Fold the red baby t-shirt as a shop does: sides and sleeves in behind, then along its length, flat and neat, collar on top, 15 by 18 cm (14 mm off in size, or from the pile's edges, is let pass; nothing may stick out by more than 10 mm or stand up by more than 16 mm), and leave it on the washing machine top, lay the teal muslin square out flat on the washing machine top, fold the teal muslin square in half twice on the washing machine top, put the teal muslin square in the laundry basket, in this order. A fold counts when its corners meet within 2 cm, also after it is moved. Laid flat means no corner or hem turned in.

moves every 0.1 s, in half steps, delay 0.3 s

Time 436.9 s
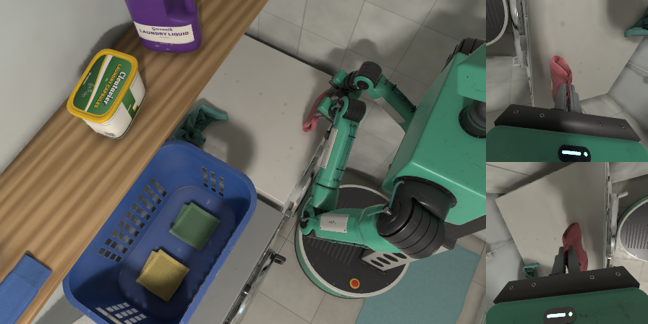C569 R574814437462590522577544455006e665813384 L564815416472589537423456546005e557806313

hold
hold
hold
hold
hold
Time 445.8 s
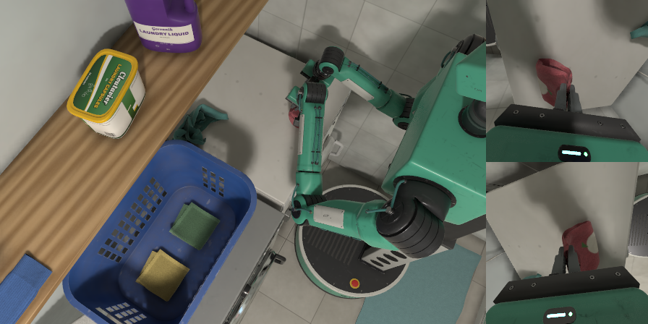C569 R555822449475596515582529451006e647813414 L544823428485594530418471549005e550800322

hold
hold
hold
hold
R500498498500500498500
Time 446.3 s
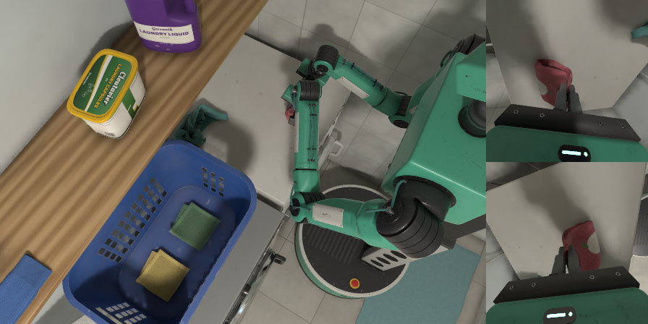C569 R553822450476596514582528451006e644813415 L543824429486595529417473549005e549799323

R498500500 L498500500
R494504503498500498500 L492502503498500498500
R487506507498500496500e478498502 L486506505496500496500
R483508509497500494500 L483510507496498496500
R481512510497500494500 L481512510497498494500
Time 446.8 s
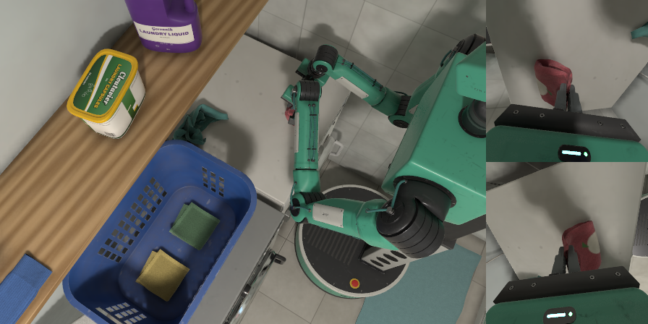C569 R552823450477596514583527451006e643813416 L542824429486595529417473549005e549799324

R479514512497500494500 L479512510497500494500
R479514512497500494500 L477514512497500494500
R479516512497500492500 L477516510497500494500
R477520512497500492500 L477518510495500492500
R477520512495500492500 L477520512495500492500
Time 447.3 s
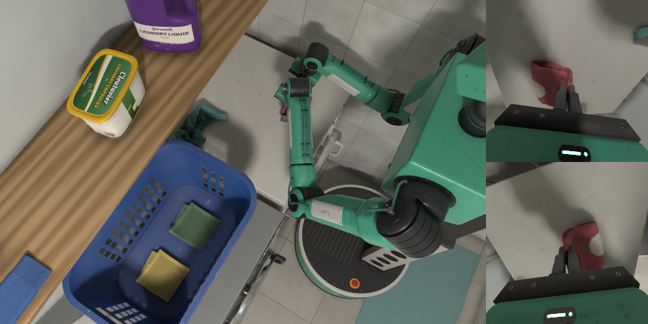C569 R547827454482598510584520450006e636811418 L536828433491596525416479550005e547796328

R479522512495500490500 L477522512495500490500
R479522512495500490500 L477524510493500489500
R479524510493500489500 L477524510493500489500
R481524510493500489500 L479524510495500490500
R483524511495500490500 L481524508495498490500
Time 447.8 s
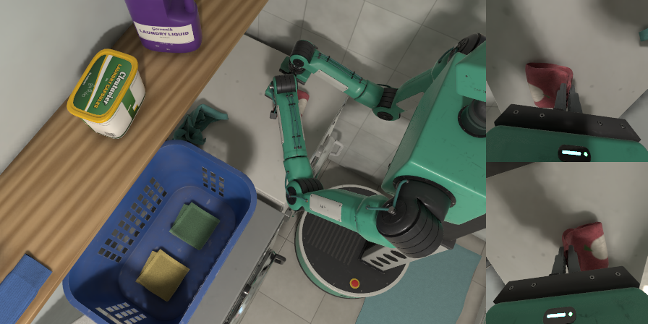C569 R540834458492600505586509449006e628809422 L529835437501598519414491551005e546792334

R485524509495500490500 L483524507493500489500
R485522507493502489500 L485522507493500489500
R487522507493502489500 L486520505493500489500
R490518505495500490500 L488520503495500490500
R492516503497500492500 L490516503495500492500
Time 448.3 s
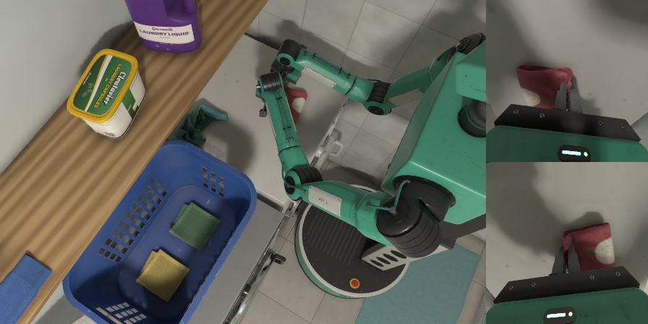C569 R535840461501600499586499449006e619805426 L525841439510599514414501551005e544787341

R496510502497500494500 L494512501497500494500
hold
hold
hold
hold
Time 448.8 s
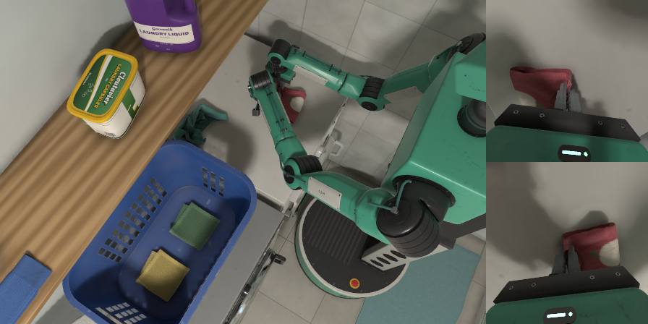C569 R533844462508600495586491449006e614802428 L523845441516598511414509551005e544782347

R500500498
hold
L500498496
L500496494
hold
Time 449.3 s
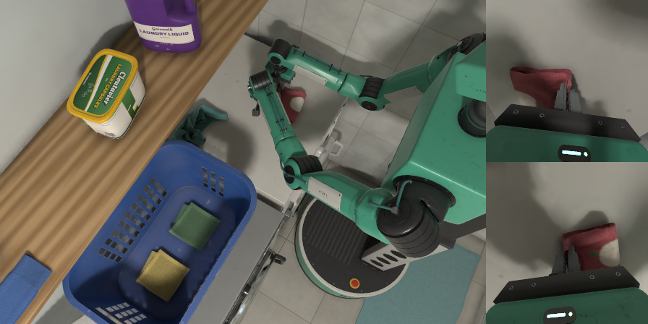C569 R533844462508600495586491449006e614802428 L523845441516598511414509551005e544782346

hold
hold
R500500500500500498500 L500502498498500498500
R498502500 L498504500
R496504502498500496500 L496504502498500498500
R494504501498500496510 L494504500498500498510
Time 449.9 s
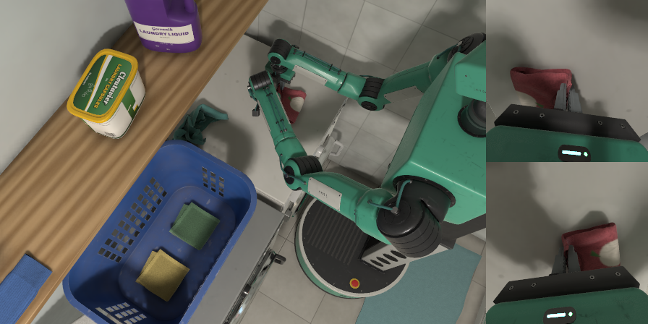C569 R533844462508600495586491449006e614802428 L523845440516598511414509551005e544782347

R492500503498500498503 L494502501498500498504
R492500503500500500513 L494500503500500498504
R492498503 L494498503
R492498503502500500523 L492498503500500500514
R492496503 L490496503500500502500
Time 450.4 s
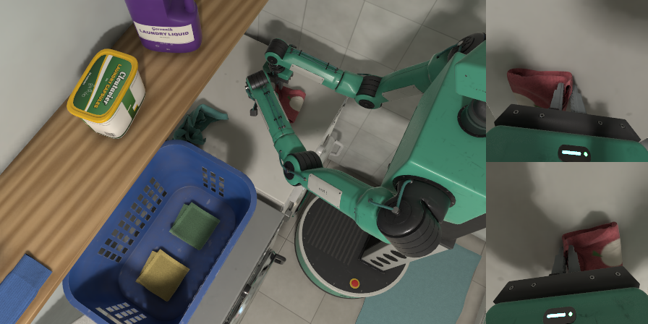C569 R531845463510599494585488449006e611800429 L521847442518598509415512551015e544779350

R492494503500500502507 L490494503500500502511
R492494501 L494494501
R494496501 L496494502502500500500
R496498500502500500500
hold
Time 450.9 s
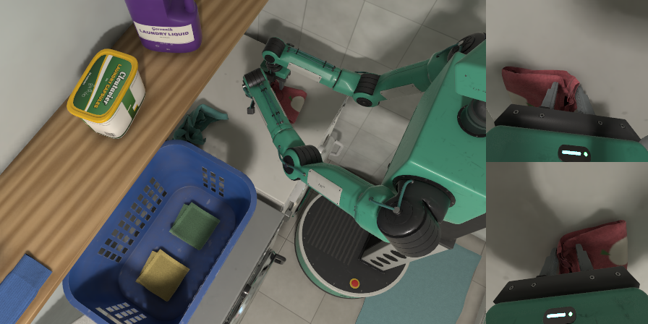C569 R529845465510599494585489449036e609799430 L518847443518598509415511551036e543776353

hold
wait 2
R502496498
R502496496
L502496496
hold
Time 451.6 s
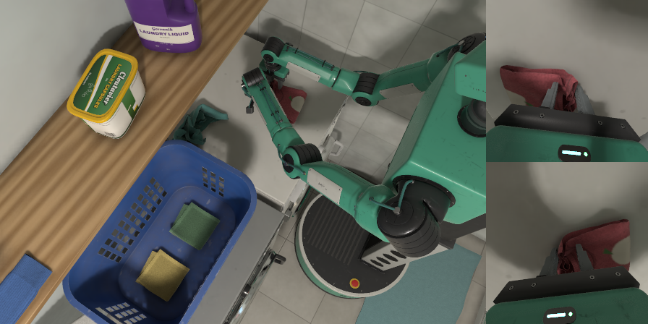C569 R528845465509599495585489449036e609799430 L518847444518598509414511551036e543775353

hold
hold
R498494500500500502506 L498496498500500502506
R494492501502500502514 L494492500502500502515
R492490503502500502500 L492488501502500504500
R490490503502500504508 L490488501502500504507
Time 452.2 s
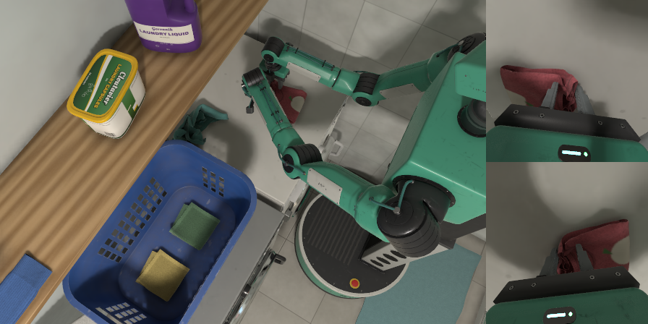C569 R528844465509599495585490449050e609799430 L517846444517598509414510551050e543775353

R490488503502500504500 L492488503504500504500
R494486503502500504500e490496497 L494486501
R496484502504500504500 L496484500502500504500
R496482498504500504500 L496482498504500504500
R496480500504500504500 L498482498504500504500
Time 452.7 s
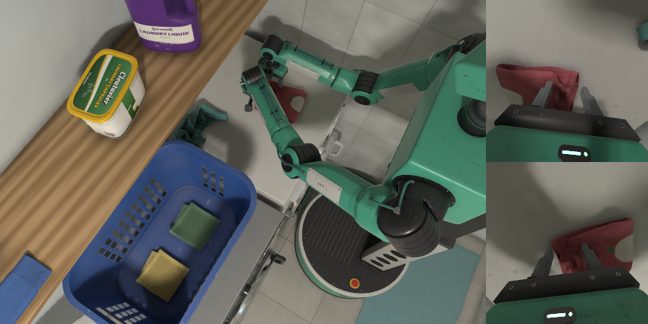C569 R525842467506600496586493449058e607798431 L515844445515598511414507551058e542775353

R498480500502500504500 L498480498504500504500
R498482500502500504500 L498480498502500504500
R498480500504500504500 L498480498502500504503
R498480498504500504500 L500480498504500504500
R500480498502500504500 L500482498504500504500
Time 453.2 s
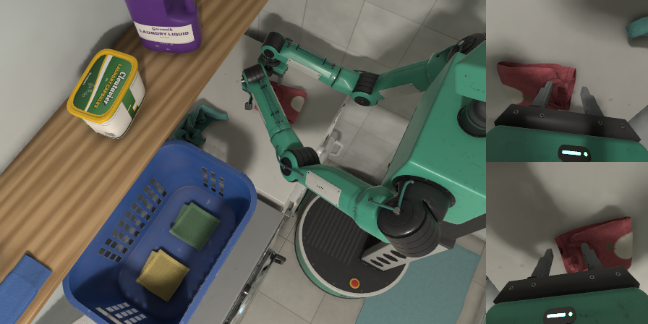C569 R524838467502600498586498449058e608799430 L514840445511599514414502551058e541777350

R500482498502500504500 L500484496
R500486498 L500484496502500502500
hold
hold
hold
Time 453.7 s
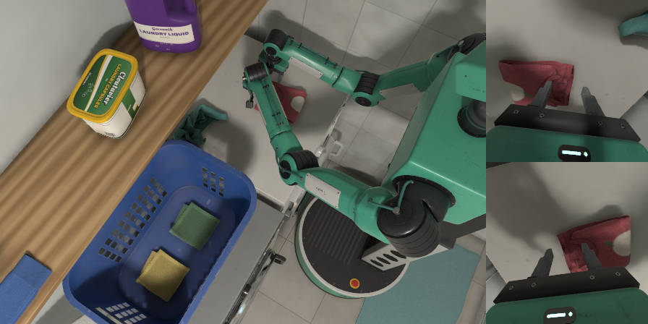C569 R524834467498600500586502449058e609799430 L514835446508598516414498551061e540778348

R502496498
hold
hold
R504498494500504502503 L499494494498504502500
R506498495500508504500 L497490488498510504500
R509496493498512504500 L495488484498512504500
